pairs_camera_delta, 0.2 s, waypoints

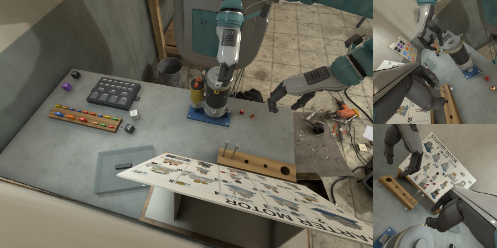R 114 -131 535, 3 54 84, -21 83 -52, 7, tips 16 31 123, 16 63 125, 7 43 73. L 266 -47 493, 4 52 85, 100 0 -4, 36, tips 15 -21 124, 24 -72 125, 6 -72 125. Base. Camera 668, -4 -52 -85

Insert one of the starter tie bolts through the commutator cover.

R: position x=+12 y=+137 z=-25 rotation rx=-3.1 ry=-11.8 rz=-19.3 grip=+7 thumb thumb_x=+0 thumb_y=-6 thumb_z=+1 index index_x=-1 index_y=+4 index_z=+1 middle middle_x=+0 middle_y=+0 middle_z=+0 | L: position x=+0 y=+1 z=+1 rotation rx=+0.1 ry=-0.3 rz=-0.2 grip=+1 thumb thumb_x=+0 thumb_y=+0 thumb_z=+0 index index_x=+0 index_y=+0 index_z=+0 middle middle_x=+0 middle_y=+0 middle_z=+0 | base forward=-1 left=+0 turn_left=+0.0
